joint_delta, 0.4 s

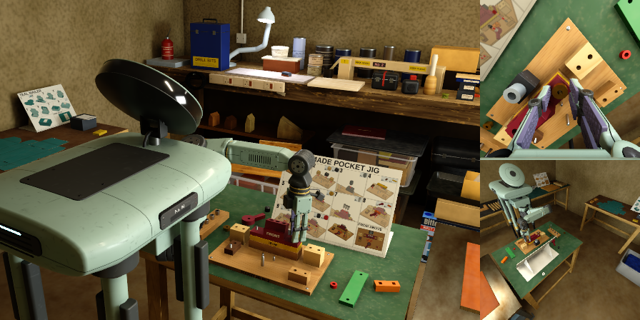R joints -32 110 78 116 67 92 -42, 583 -209 943, 0 0 -100, -70 -71 0, 33. Torso joints 618. Base. Camera -629 -658 1691, 82 45 -36, 49 -87 2

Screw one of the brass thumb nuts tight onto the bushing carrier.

R500498501499501500034500 T501 B500500500
